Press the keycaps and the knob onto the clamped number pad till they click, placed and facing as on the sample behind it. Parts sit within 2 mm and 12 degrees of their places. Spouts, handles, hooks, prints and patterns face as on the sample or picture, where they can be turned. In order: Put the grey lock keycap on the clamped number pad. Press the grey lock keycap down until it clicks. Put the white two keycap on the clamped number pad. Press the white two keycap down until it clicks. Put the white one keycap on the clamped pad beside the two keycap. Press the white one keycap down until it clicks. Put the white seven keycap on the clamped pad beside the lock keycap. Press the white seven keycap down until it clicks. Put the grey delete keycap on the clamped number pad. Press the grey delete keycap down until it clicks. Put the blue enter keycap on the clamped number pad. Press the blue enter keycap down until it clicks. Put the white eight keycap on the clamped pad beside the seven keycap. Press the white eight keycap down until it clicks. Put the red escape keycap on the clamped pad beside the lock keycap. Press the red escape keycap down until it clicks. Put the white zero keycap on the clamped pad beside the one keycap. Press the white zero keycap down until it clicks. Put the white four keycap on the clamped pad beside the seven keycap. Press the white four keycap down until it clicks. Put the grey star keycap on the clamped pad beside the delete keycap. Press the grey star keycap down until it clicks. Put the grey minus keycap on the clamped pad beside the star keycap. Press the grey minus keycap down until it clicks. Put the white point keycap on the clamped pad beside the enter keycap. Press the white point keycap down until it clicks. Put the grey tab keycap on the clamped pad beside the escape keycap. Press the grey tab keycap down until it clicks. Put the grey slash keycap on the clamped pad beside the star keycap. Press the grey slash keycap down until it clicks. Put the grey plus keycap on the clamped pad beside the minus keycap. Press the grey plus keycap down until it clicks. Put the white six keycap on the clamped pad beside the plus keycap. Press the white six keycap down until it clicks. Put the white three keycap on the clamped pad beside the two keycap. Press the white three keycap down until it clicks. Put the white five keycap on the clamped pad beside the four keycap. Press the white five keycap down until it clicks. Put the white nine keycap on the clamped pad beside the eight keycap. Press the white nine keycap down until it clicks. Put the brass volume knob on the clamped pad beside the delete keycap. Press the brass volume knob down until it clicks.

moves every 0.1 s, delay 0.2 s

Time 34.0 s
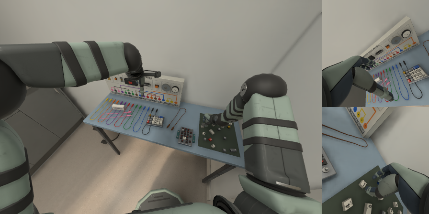C547 R577658356500600500503500600015t513520604i513559605m506536562r491534556e567545306 L476581357500600499511499401081t513510603i518411604m503411605r489410602e445516272

R499499499500501500500
R499499499
hold
R499501499
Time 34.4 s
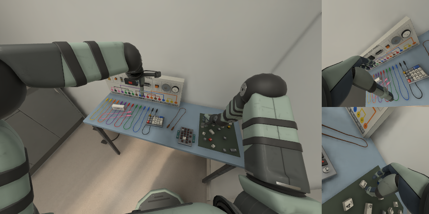C547 R576658356500600500504500600015t513520604i513559605m506536562r491534556e566545306 L476581357500600499511499401081t513510603i518411604m503411605r489410602e445516272

R499508501500499500500
R499516502500498500500
R499519501
R499516500
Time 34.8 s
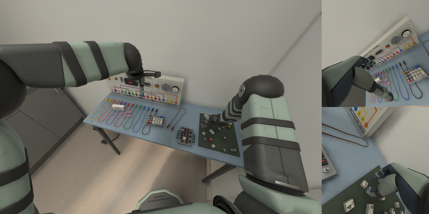C547 R577661356500600500503500600015t513520604i513559605m506536562r491534556e567548307 L476581357500600499511499401081t513510603i518411604m503411605r489410602e445516272

R499510500
R499505499
hold
hold
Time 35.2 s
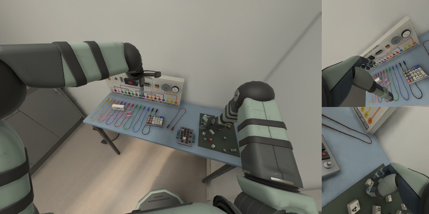C547 R576666357500600500502500600015t513520604i513559605m506536562r491534556e567553308 L476581356500600499511499401081t513510603i518411604m503411605r489410602e445516272

hold
R500500499t500501500
Rt500504500i500496500
hold
Rt500504500
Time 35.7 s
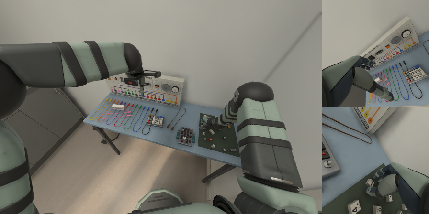C547 R576667357500600500502500600012t513522604i513557605m506536562r491534556e567554309 L476581357500600499511499401081t513510603i518411604m503411605r489410602e445516272

Rt500504500i500496500
Rt500504500i500496500
Rt500504500i500496500
Rt500501500i500499500
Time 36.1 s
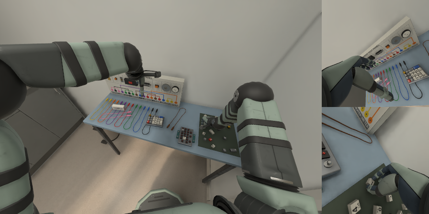C547 R576667357500600500502500600006t513526605i513553605m506536562r491534556e567554309 L476581356500600499511499401081t513510603i518411604m503411605r489410602e445516272

Rt500504499i500496499r500500499
Rm500500498r500500498
Rt500505499i501495499m500500497r500500497
hold
Rm500500498r500500498
Rm500500498r500501498
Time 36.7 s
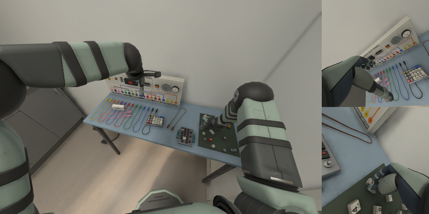C547 R576667357500600500502500600005t513527605i513552605m506537560r491534553e567554309 L476581357500600499511499401081t513510603i518411604m503411605r489410602e445516272

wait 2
R499498499
R499488498
R499478498
R498475499501498499500
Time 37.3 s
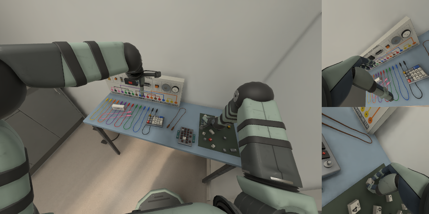C547 R576665356500600500502500600005t513527605i513552606m506537557r491535551e567552308 L476581356500600499511499401081t513510603i518411604m503411605r489410602e445516272

R496479497500494499500
R492484495500486500500
R488488492500477500500
R482493489500466500500
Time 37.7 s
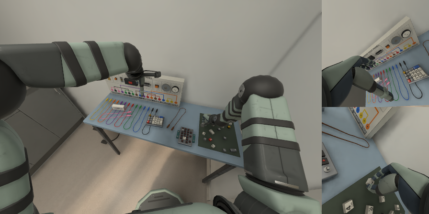C547 R575657356500600500493500600005t513527605i513552606m506537557r491535551e567545306 L476581357500600499511499401081t513510603i518411604m503411605r489410602e445516272

R478497486500458500500
R476499485500454500500
R475499484500452500500
R474498485501451500500
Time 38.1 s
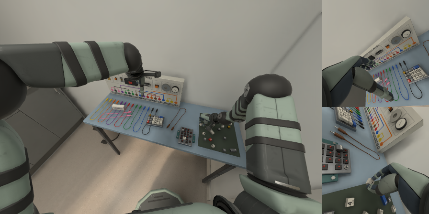C547 R568655352500600500448500586005t513527605i513552606m506537557r491535551e570547306 L476581357500600499511499401081t513510603i518411604m503411605r489410602e445516272

R474499485501452500500
R474500484500452500500
R474500484500452500500
R474499484500452500500
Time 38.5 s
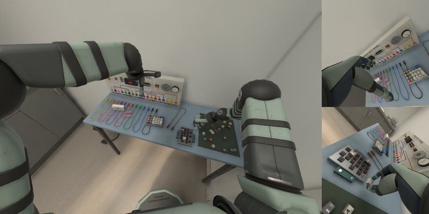C547 R556655345500600500403500525005t513527605i513552606m506537557r491535551e567553309 L476581357500600499511499401081t513510603i518411604m503411605r489410602e445516272

R474499484500452500500
R475500484500452499500
R474500483500452499500e476513505
R475501484500453500500
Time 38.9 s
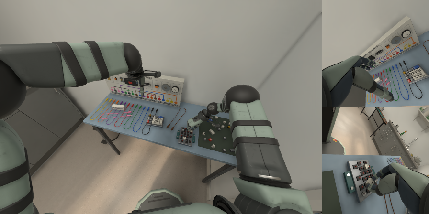C547 R546655339500600500410500456005t513527605i513552606m506537557r491535551e558560312 L476581356500600499511499401081t513510603i518411604m503411605r489410602e445516272

R476502484500455500500e471510502
R480503486500462500500e472510501
R483503489500470500500e474507499
R490502493500481500500e483507499
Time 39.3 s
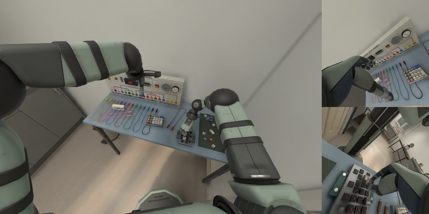C547 R537656334500600500448500414005t513527605i513552606m506537557r491535551e546563313 L477581356500600499511499401081t513510603i518411604m503411605r489410602e446516271

R495500496500491500500
R498500497500497500500
hold
hold
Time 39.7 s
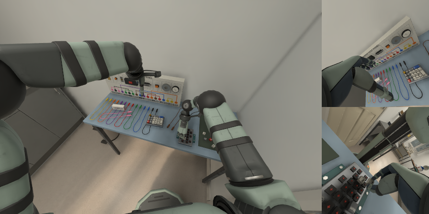C547 R534656332500600500470500404005t513527605i513552606m506537557r491535551e541564312 L477581356500600499511499401081t513510603i518411604m503411605r489410602e446516271

hold
R500499498
hold
R500501499500501500500
R500504500500503500500
R500508500500503500500
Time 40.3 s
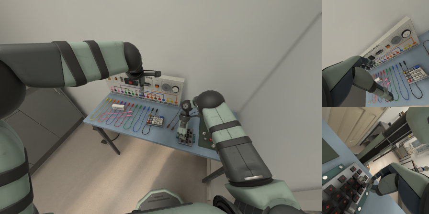C547 R534657332500600500470500405005t513527605i513552606m506537557r491535551e540565312 L477581356500600499511499401081t513510603i518411604m503411605r489410602e446516271

R500511499t501505499
R500509498
R499505498
R499502499
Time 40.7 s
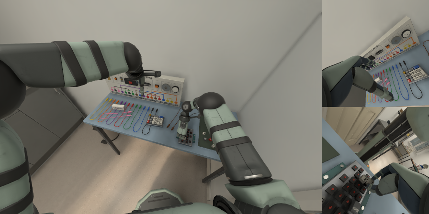C547 R534660333500600500467500405005t513527605i513552606m506537557r491535551e542568313 L477581356500600499511499401081t513510603i518411604m503411605r489410602e446516271

hold
hold
hold
hold
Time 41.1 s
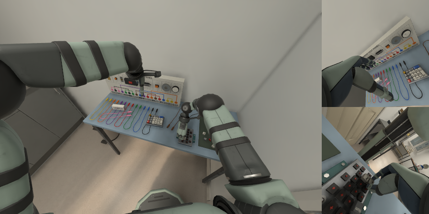C547 R534662333500600500467500405005t513527605i513552606m506537557r491535551e542569313 L477581356500600499511499401081t513510603i518411604m503411605r489410602e446516271

R500499498
R501499498
hold
hold
hold
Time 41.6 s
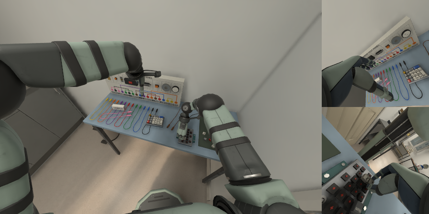C547 R534661333500600500467500405005t513527605i513552606m506537557r491535551e542568313 L477581356500600499511499401081t513510603i518411604m503411605r489410602e446516271

Rt501502499i500498499
R500500498t501500500i500499500
Rt500499500i500501500
Rt500499500
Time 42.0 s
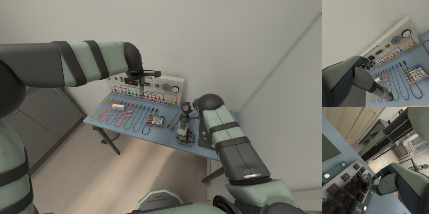C547 R534662333500600500467500405005t513527605i513553606m506537557r491535551e542569313 L477581356500600499511499401081t513510603i518411604m503411605r489410602e446516271

Rt500499500i500501500
R500499498t500499500i500502500
R500497498t500494500i500505500
R499494499t500493500m500500502r500499502
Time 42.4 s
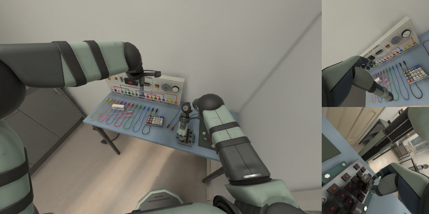C547 R534662333500600500467500405007t513526605i513554606m506537557r491535551e542569313 L477581356500600499511499401081t513510603i518411604m503411605r489410602e446516271

R499491500501500499500t500495500i500503500m500499503r500499503
R500491500503500499500t500499500m499500504r500499503
R501492503506500498500r500500503
R501494506508501497500
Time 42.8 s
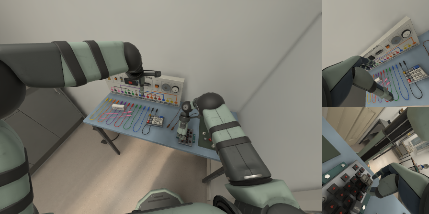C547 R534659333501600503467503405015t513520605i513559606m505536561r491534554e540566312 L477581356500600499511499401081t513510603i518411604m503411605r489410602e446516271

R501497506508500497500m500500501
R501498505506500498500
R501499502504500499500
hold
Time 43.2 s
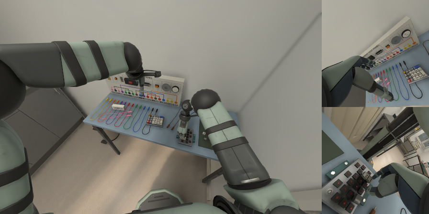C547 R535658337504599512467513406014t513520605i513559606m505536562r491534555e535562311 L477581356500600499511499401081t513510603i518411604m503411605r489410602e446516272

hold
hold
R499502499
R498504499
R499506499
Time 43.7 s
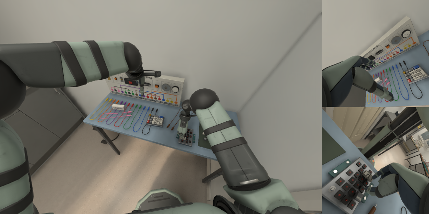C547 R535658337505599513467514407014t513520605i513559606m505536562r491534556e534561311 L477581356500600499511499401081t513510603i518411604m503411605r489410602e446516271

R500507499
R500510499i499500500
R500513500
hold
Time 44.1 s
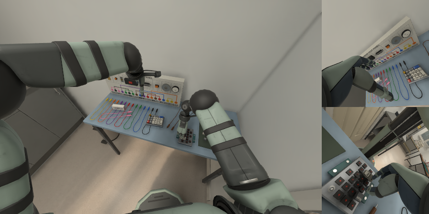C547 R535659338505599513468514406013t513520605i513557605m505536562r491534556e534563312 L477581357500600500511500401081t513510603i518411604m503411605r489410602e446516272

hold
Ri499505502
Ri499506502
Ri499507502
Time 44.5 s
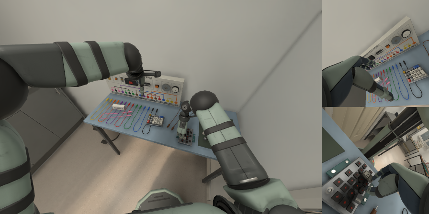C547 R535660338504599512468513406012t513520605i513555604m505536562r491534556e535564313 L477581357500600500511500401081t513510603i518411604m503411605r489410602e446516274

R501503502
R501496502i498508503
R501493501
R501491499501502500500
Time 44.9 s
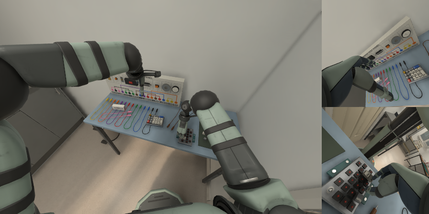C547 R535659338505599513467513406014t513520605i513559606m505536562r491534556e535563312 L476581357500600499511499401081t513510603i518411604m503411605r489410602e446516272

R504491500500506500500i501498499
R508492505500512500500i501496499
R518495514499523501500i501496499
R527497522499534501500i500498499
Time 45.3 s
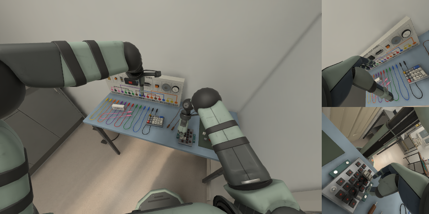C547 R537655339506599512456514411015t513520605i513560606m505536562r491534556e538560312 L477581356500600500511500401081t513510603i518411604m503411605r489410602e446516272

R535498527498543502500
R538498530498548502500
R540498530499550503500
R539498530500551503500
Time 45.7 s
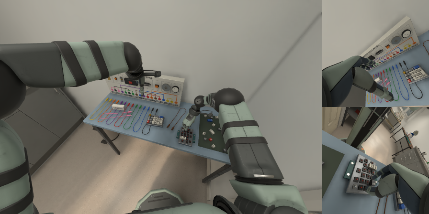C547 R550655349509599505416510446014t513520605i513558605m505536562r491534556e561563312 L476581356500600499511499401081t513510603i518411604m503411605r489410602e445516271

R538498530500551503500
R538499531500551503500
R539499531501551503500
R539500530501550503500
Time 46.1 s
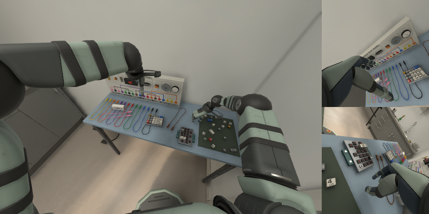C547 R568655363505600498403506525014t513520605i513558605m505536562r491534556e578566308 L476581356500600499511499401081t513510603i518411604m503411605r489410602e445516271

R538502529502550502500
R536503529502548502500
R531504524502540501500
R524504518502531501500
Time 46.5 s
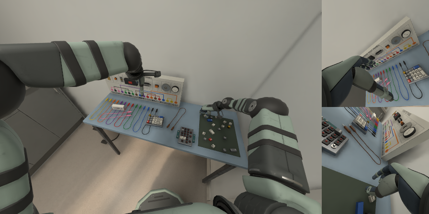C547 R584656376500600498442502582014t513520605i513558605m505536562r491534556e585565304 L476581356500600499511499401081t513510603i518411604m503411605r489410602e445516272

R514503511502520500500
R506501505501511500500
hold
hold
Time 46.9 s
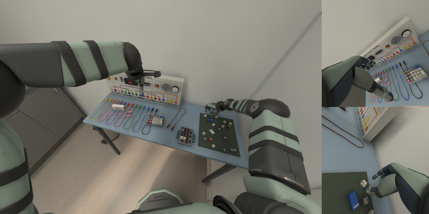C547 R590658380499600500464500593014t513520605i513558605m505536562r491534556e586567304 L476581356500600499511499401081t513510603i518411604m503411605r489410602e445516271

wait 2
R499499499
R499500499
R497507499500502499500
R495515500500504499500
